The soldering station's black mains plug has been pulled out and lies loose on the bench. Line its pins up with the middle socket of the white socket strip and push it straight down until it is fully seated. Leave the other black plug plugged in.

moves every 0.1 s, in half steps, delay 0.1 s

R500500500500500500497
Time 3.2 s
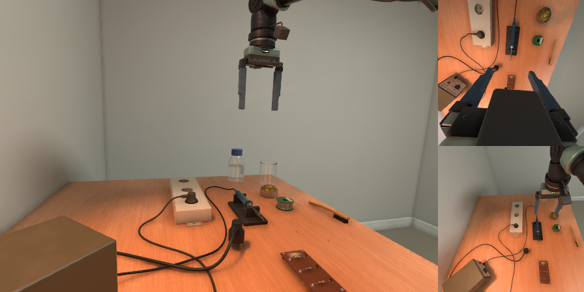C508 R525497399500600500597500525080e569444339

R498502498502490500500
R497506492504474501495
R494512487506454501500
R491516481510436502497e513508470
R488520478511426504500e518508463
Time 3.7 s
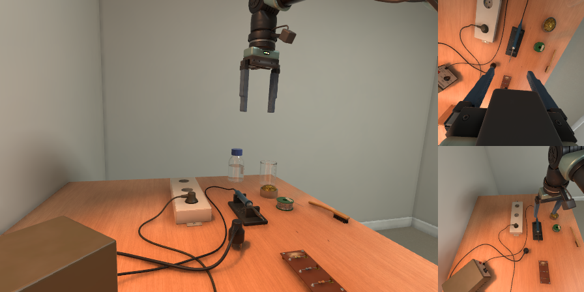C508 R524499396498600505583499556071e571446334

R486520476511424506497e520506462
R486520476509424509500e519506467
R486520476507424509497e518506471
R486518476507424509500e516502475
R486518474506424511497e515498479
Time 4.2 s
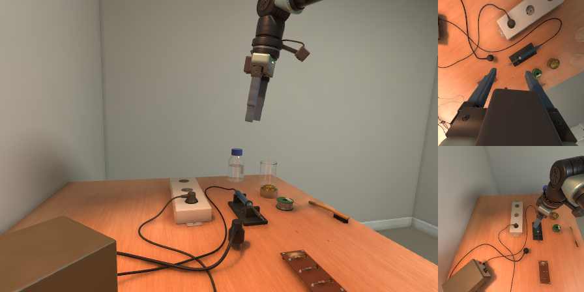C508 R520504390486599508532497595065e575448327

R485518472504424512500e512494486
R487518470502424512497e507494493
R487520470500424512500e500492502
R487518470498424512497
R489518469496424513500
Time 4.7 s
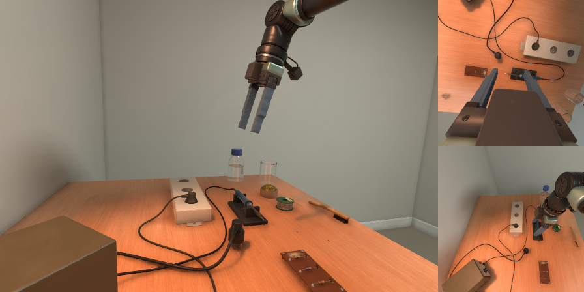C508 R516510381473596492455494589056e577446325

R491518469496422511497
R491518469494422511500e480498529
R491518469491424509497e477500536
R494516473493434507500e479504534
R497514480495450505500
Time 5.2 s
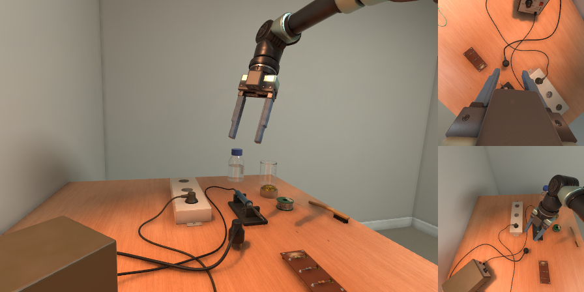C508 R514515373478592468408492539050e572447333

R500506488494470503500
R501502494
R500500500500498500500
hold
hold
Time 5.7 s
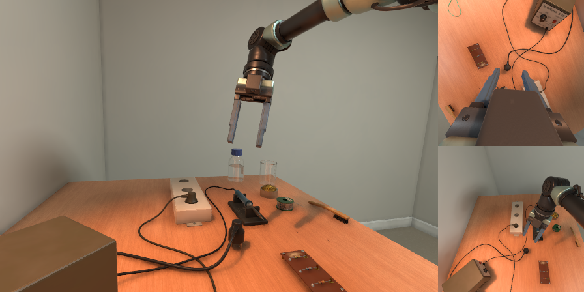C508 R514516371482591463404491526050e570447335

R500504500
R500514500e502512498
R500526500e502528500
R500538500e502540500
R498548500e500546500
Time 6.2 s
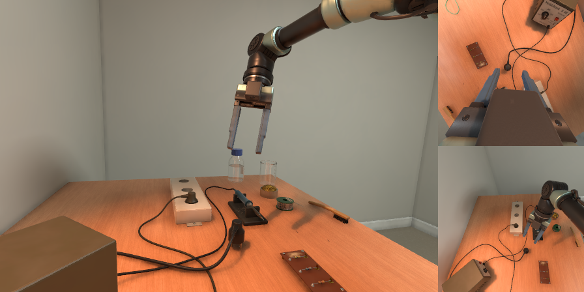C508 R514522371482591463404491526050e570453335

R500554500e500548500
R500550500e500548498
R500540500e500538500
R500536500e500536500
R500536500e500538500
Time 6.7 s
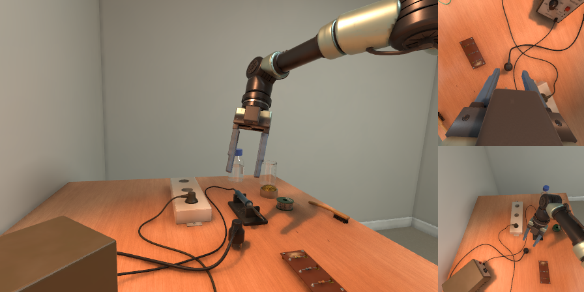C508 R514534371482591463404491526050e570463335

R500538500e502538498
R500538500e502538498
R500538500e500538500
R500538500e500538500
R500538500e500538500
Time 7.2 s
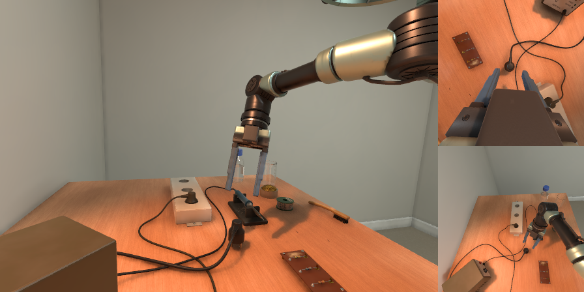C508 R514545371482591463404491526050e570476335

R500534500e502536498
R500526500e502530500
R500512500e502518500
R500502500
hold
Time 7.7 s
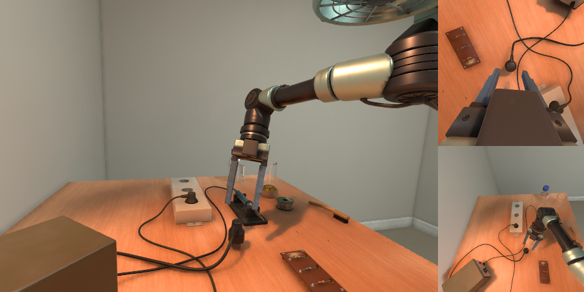C508 R514551371482591463404491526050e570482335

hold
hold
R498512500496500503500
R498522498494500503500
R495534491492498503500
R491540481490498504494
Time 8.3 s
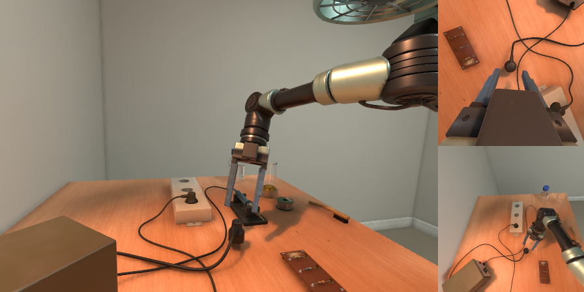C508 R513554371480590461404491526050e569485336

R491536483492500503500
R494526487
R497514492
hold
hold
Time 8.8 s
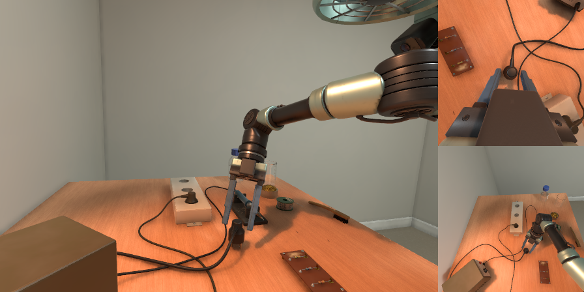C508 R512561367479588457404490526044e569488336

R500500500500500500460
R500500500500500500460
R500500500500500500460
hold
hold
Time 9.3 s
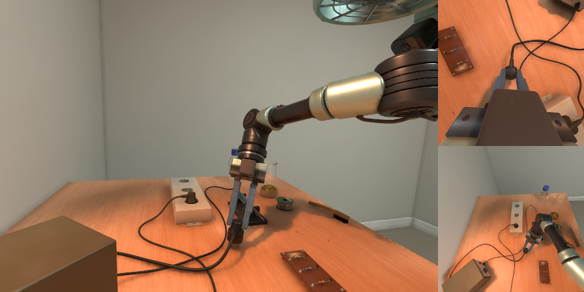C508 R512561367479588457404490526021e569488336

hold
R499478504500502500500e500484502
R494454511500506500500e501468506
R482434529502520500500
R469424549502534500500
R458432567500540500500
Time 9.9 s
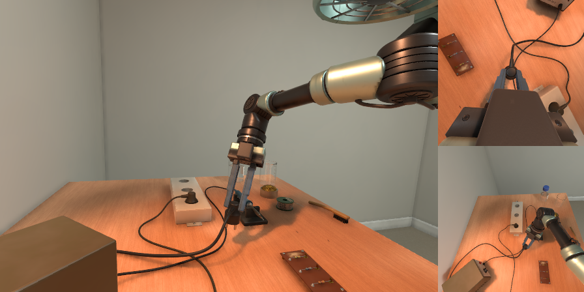C508 R509550372475588460408490537021e569482337

R452448580500542500500e487476547
R449460589500544500500
R447470591500544500500
R446480593502542500500
R446488595502542500500e484508567
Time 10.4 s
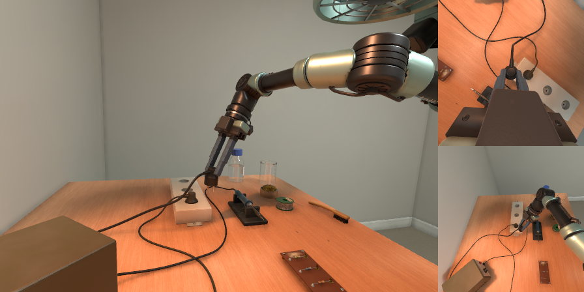C508 R494537398461589475432491573021e564479354

R446494595500542500500e487510575
R446502595500544500500e492518576
R446512595500544502500e494528580
R449518591502540502500e499532585
R462526569500530500500e506528574
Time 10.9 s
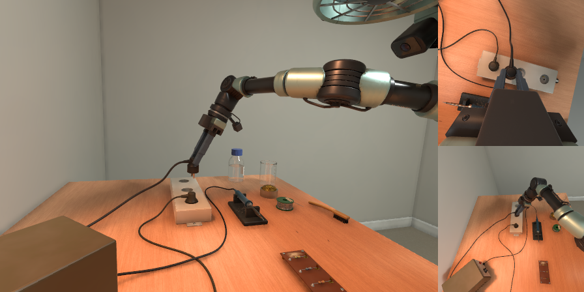C508 R480538422455589491463491592021e562483372

R478532542500520500500e506522550
R489522520500510502500e505516517
R495506505500504502500
hold
hold
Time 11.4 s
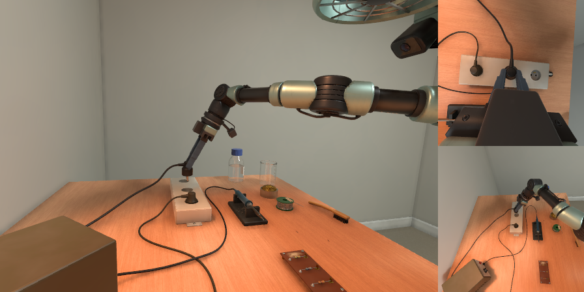C508 R476543430454589497475491596021e563488384

R502512502492500501500
R502522502484500502500
R502530502484502502500
R500532500490502504500
R500532498496500503500
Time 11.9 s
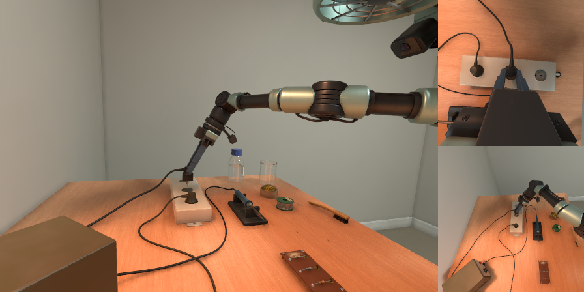C508 R476548430453587489476500597021e564490389

R500530500
R500524502
R500520500
R500516498
R500514498
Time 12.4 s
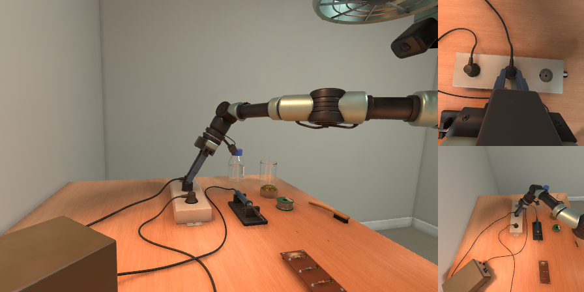C508 R476555430452587488476500597021e564494390

R500516500
R500520500
R500522500
R500528500
R500532498
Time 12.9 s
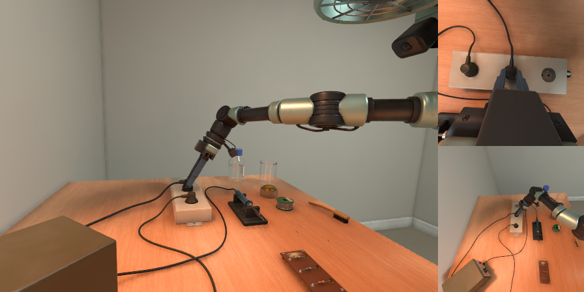C508 R476559430451587488476500597022e565497390

R500534498
R502540498
R502546498
R502546498
R504546499
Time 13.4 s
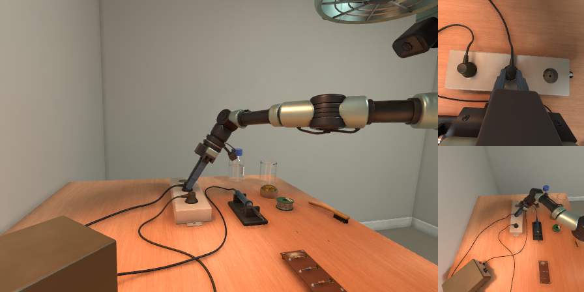C508 R476560430450586488476500597022e565498390

hold
hold
R502530500
R502516500
R502506500
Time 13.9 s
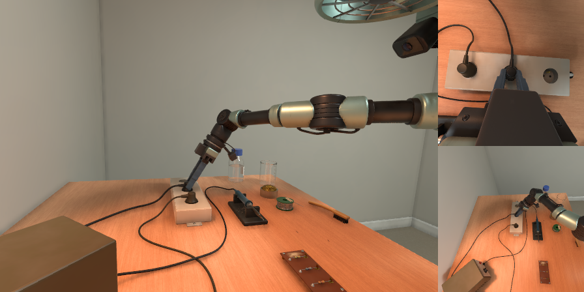C508 R476560430451586488476500597021e565498390

R502498500
R502496500
hold
hold
R502498500500500498529
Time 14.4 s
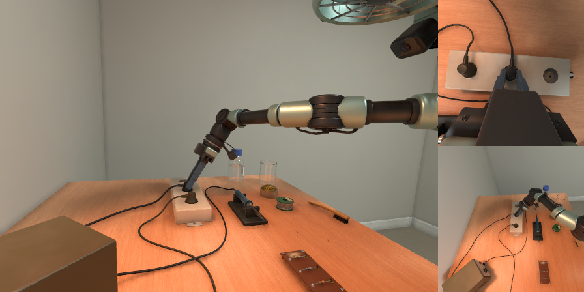C508 R476560430451587488476500597021e564498390

hold
R502502500
hold
hold
R502496502
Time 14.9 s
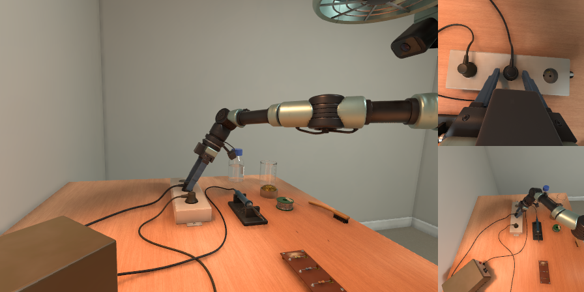C508 R476560430452587488476500597050e565498390

R510482502
R519464503500500500510
R529442506e491452471
R538428510500500498517e497442470
R544424511e500448472
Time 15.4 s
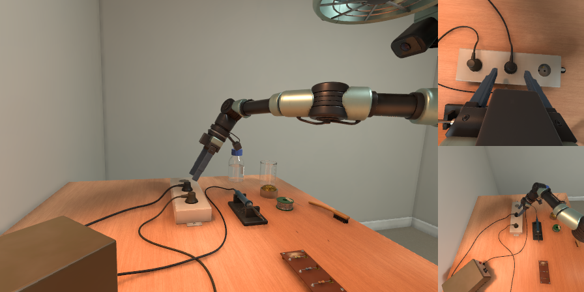C508 R481550432452587488476501597068e563492385

R542426512500500500510e501456478
R532438509e504462485
R523458506
R512480502
R504494499
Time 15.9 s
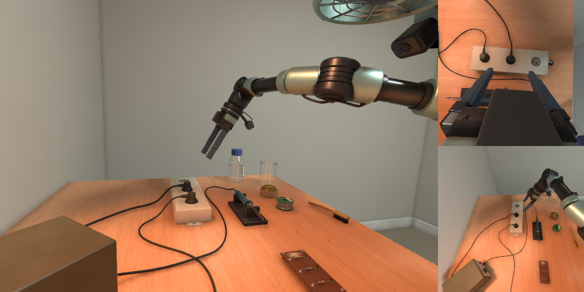C508 R490534434452587488476500597080e564480380

R500500500
hold
hold
hold
hold
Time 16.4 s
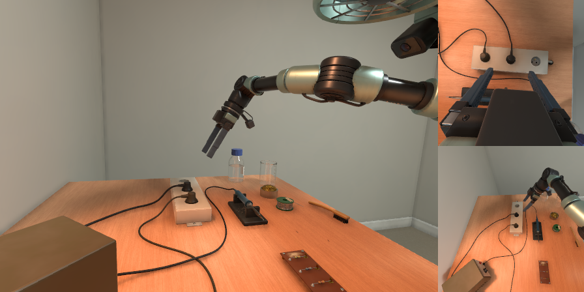C508 R491534434452587488476501597080e564480380

hold
hold
hold
hold
hold
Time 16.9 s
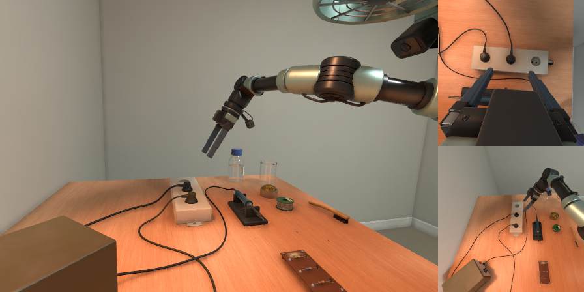C508 R491534434452587488476501597080e564480380

done
